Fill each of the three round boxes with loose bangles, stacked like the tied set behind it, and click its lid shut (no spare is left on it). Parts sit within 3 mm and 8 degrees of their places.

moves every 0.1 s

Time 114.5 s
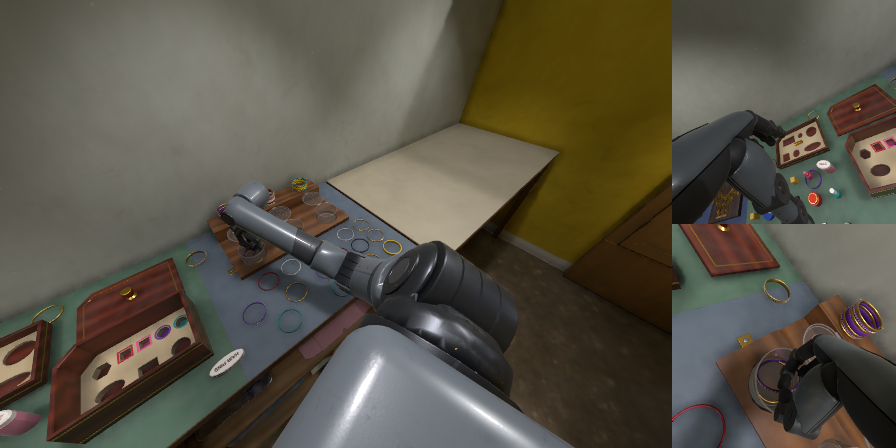C543 R431649376528595485415532543000t517538607i524551609m506545564r486543557e512611327 L362564247500600500581500442096t517513622i529394623m506393625r482393621e411526148 E446543

Rt501504499i500496498
Rt500501499i500499499
Rt500499500i500501500
Ri500502500
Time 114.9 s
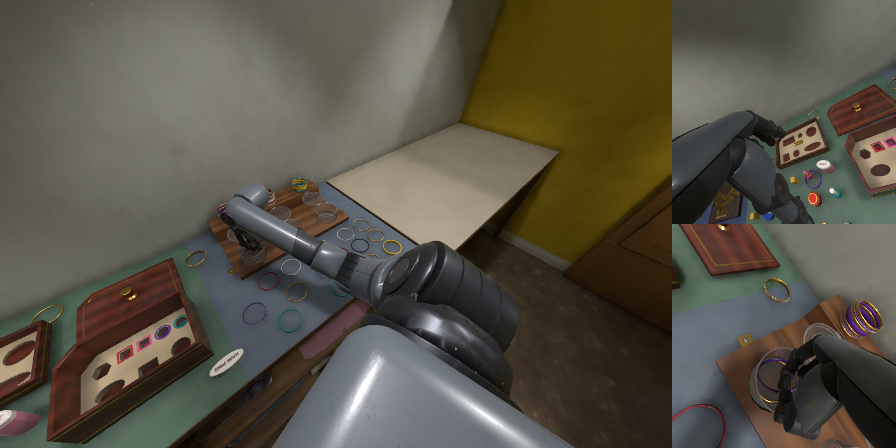C543 R431649376528595485415532543000t517537607i524552609m506545564r486543557e512611327 L362564247500600500581500442096t517513622i529394623m506393625r482393621e411526148 E446543

Rt500497500i500504500m500500501r500500501
Rt500493500i501509500m500499505r500499505
Rt500495500m500500506
Rm500500506r500499505
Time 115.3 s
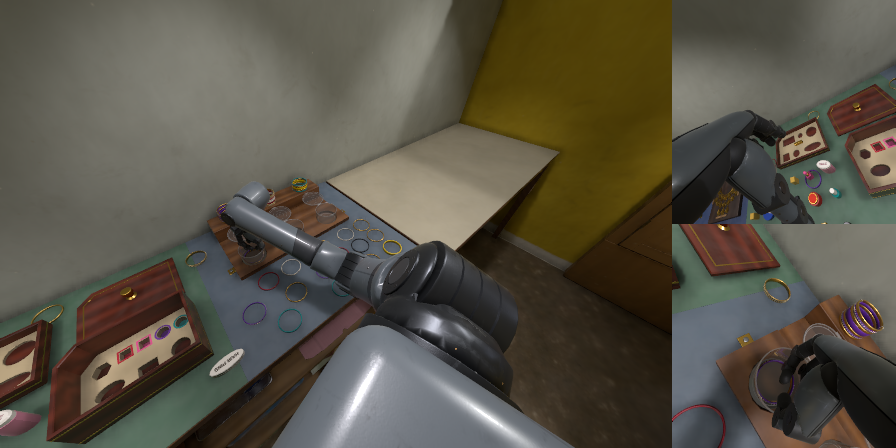C543 R431649376528595485415532543004t517532607i525560609m506544569r487542561e512611327 L362564247500600500581500442096t517513622i529394623m506393625r482393621e411526149 E446543

R500499500m500500506r500499505
R500498500r500499504
R500496500m500499503r500499503
R500496500
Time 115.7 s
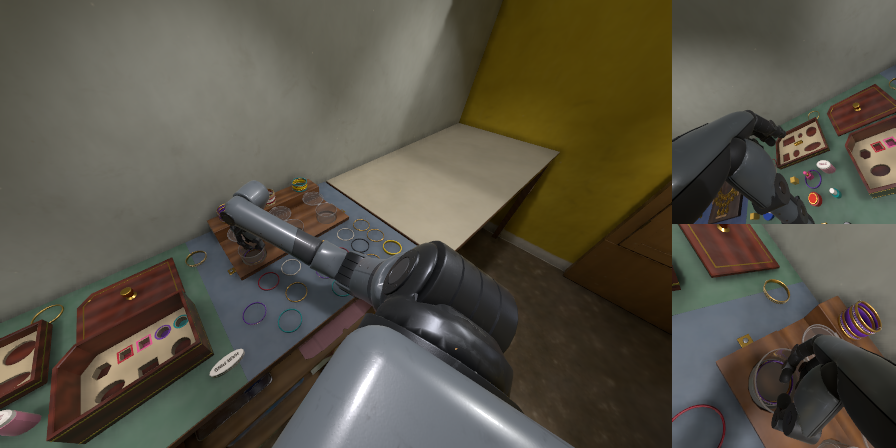C543 R431648376528595485415532543005t517531607i525561609m506544574r487540566e512611327 L362564247500600500581500442096t517513622i529394623m506393625r482393621e411526148 E446543

R500496500m500500501
R500497500
hold
hold
R500496500
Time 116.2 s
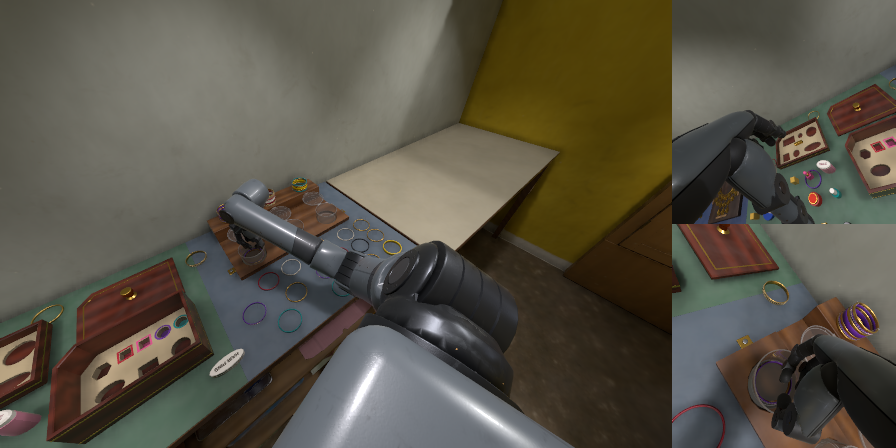C543 R431647376528595485415532543005t517531607i525561609m506544575r487540566e512611327 L362564247500600500581500442096t517513622i529394623m506393625r482393621e411526148 E446543

R502492499
R508487495500499501500
R517485488500497502500
R530492480501492505500
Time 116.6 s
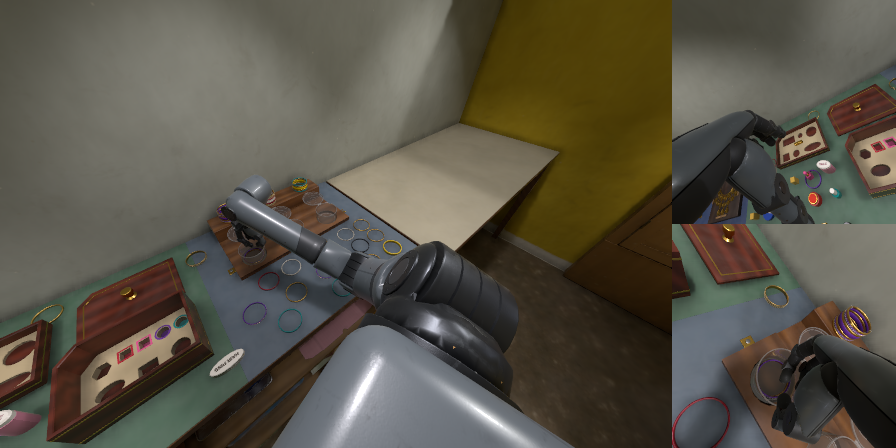C543 R435642373527595485414530541005t517531607i525561609m506544575r487540566e516612327 L362564247500600500581500442096t517513622i529394623m506393625r482393621e411526148 E446543

R541502473502487507500
R546510471503485508500
R545513471502485509500
R544516470502485509500
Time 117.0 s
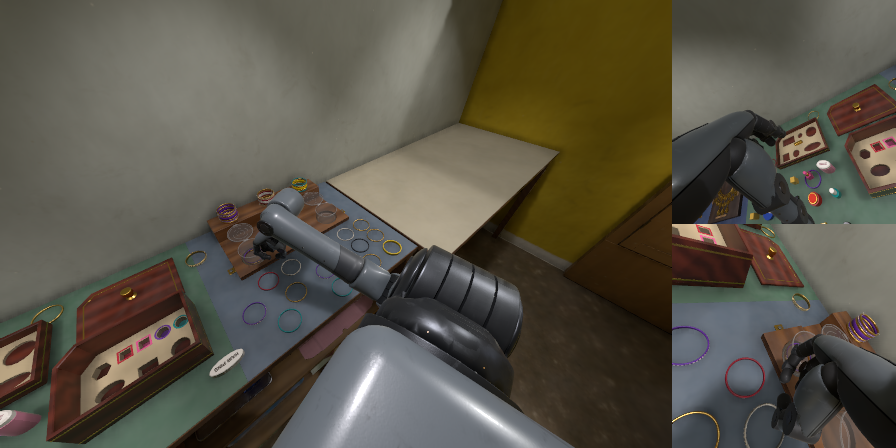C543 R453645362517598494404518523005t517531607i525561609m506544575r487540566e539620316 L362564247500600500581500442096t517513622i529394623m506393625r482393621e411526149 E446543

R543518471502485509500
R541517473502485508500
R537516476501486507500
R530513481501489506500
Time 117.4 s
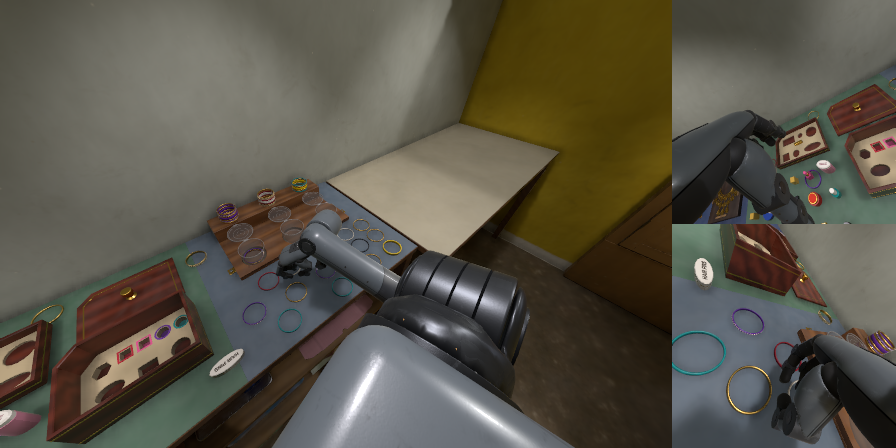C543 R470652351505600499400505502005t517531607i525561609m506544575r487540566e560619300 L362564247500600500581500442096t517513622i529394623m506393625r482393621e411526149 E446543

R521510486501493505500
R511505493500496502500
R503502498
hold
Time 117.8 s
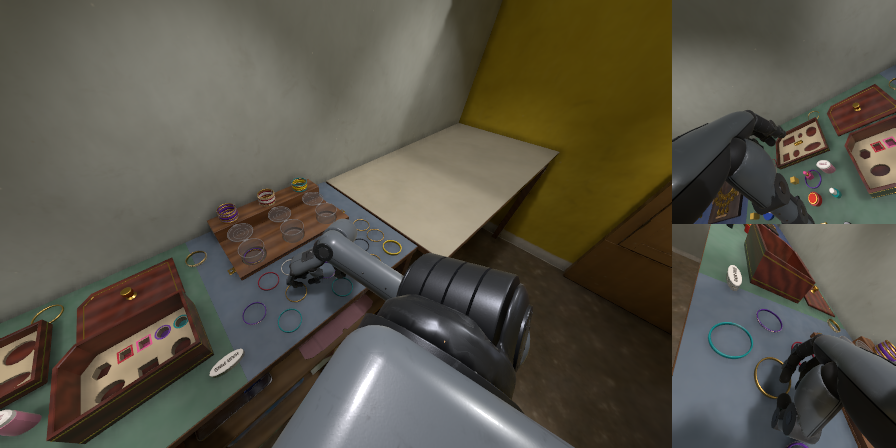C543 R476654347500600500400500495005t517531607i525561609m506544575r487540566e567617295 L362564247500600500581500442096t517513622i529394623m506393625r482393621e411526149 E446543

hold
R500501500
R501508500
R502516501
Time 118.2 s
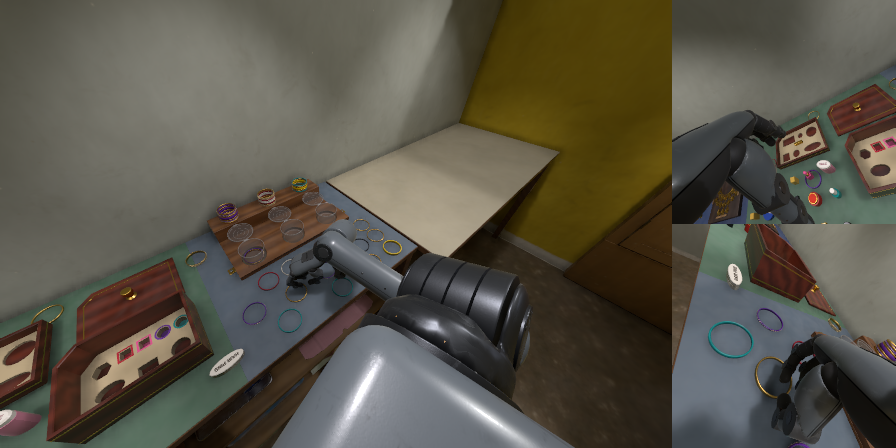C543 R476656347500600500400500495005t517531607i525561609m506544575r487540566e567618295 L362564247500600500581500442096t517513622i529394623m506393625r482393621e411526149 E446543

R502518500
R500515500
R500511500
R500506500t500502500i500497500
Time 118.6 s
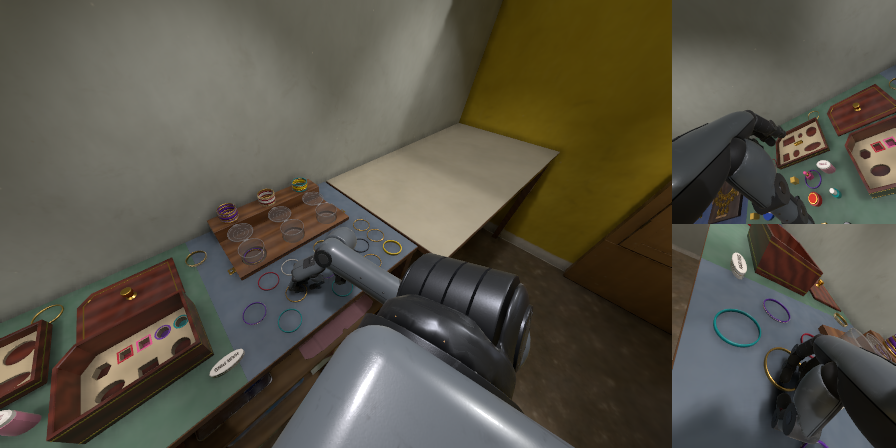C543 R476663347500600500400500495005t517531607i525561609m506544575r487540566e566618293 L362564247500600500581500442096t517513622i529394623m506393625r482393621e411526148 E446543

R500503500t500505500i500495500
hold
R501501500i500496501
Rt500502501i500496501
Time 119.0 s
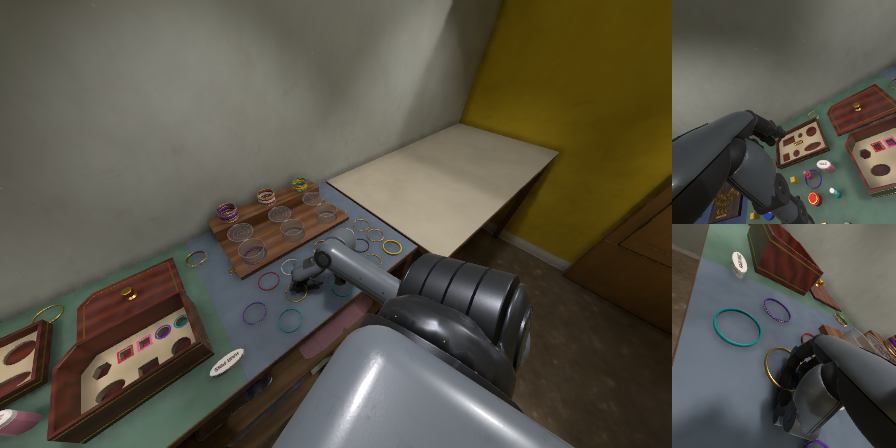C543 R476663347500600500400500495000t517536607i525556609m506544575r487540566e566618294 L362564247500600500581500442096t517513622i529394623m506393625r482393621e411526149 E446543

Rt500502500i500496500
Rt500503500i500495500
Rt500504500
Rt501500500i500500499
